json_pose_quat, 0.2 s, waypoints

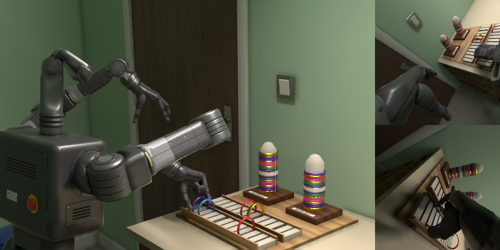R 493 -127 54, -13 -53 -84, 97 -23 0, 42, tips 14 8 124, 15 86 126, 7 44 72, -10 40 64, -21 39 58. L 566 156 294, 0 -1 -100, -73 68 0, 96, tips 15 12 123, 21 -106 124, 4 -106 125, -13 -107 122, -28 -104 102. Base. Camera -743 -1186 691, 73 65 -22, 66 -75 -3
{"right": {"position": [0.493, -0.127, 0.054], "rotation": [0.175, 0.751, 0.596, -0.224], "gripper": 0.042, "thumb": [0.014, 0.008, 0.124], "index": [0.015, 0.086, 0.126], "middle": [0.007, 0.044, 0.072], "ring": [-0.010, 0.040, 0.064], "little": [-0.021, 0.039, 0.058]}, "left": {"position": [0.566, 0.156, 0.294], "rotation": [0.001, 0.401, -0.916, 0.003], "gripper": 0.096, "thumb": [0.015, 0.012, 0.123], "index": [0.021, -0.106, 0.124], "middle": [0.004, -0.106, 0.125], "ring": [-0.013, -0.107, 0.122], "little": [-0.028, -0.104, 0.102]}, "base": [0.000, 0.000, 0.000]}

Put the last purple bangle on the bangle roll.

{"right": {"gripper": 0.027, "thumb": [0.017, 0.020, 0.124], "index": [0.016, 0.076, 0.126], "middle": [0.007, 0.043, 0.069], "ring": [-0.010, 0.040, 0.061], "little": [-0.020, 0.040, 0.055]}, "left": {"rotation": [0.001, 0.401, -0.916, 0.002]}}
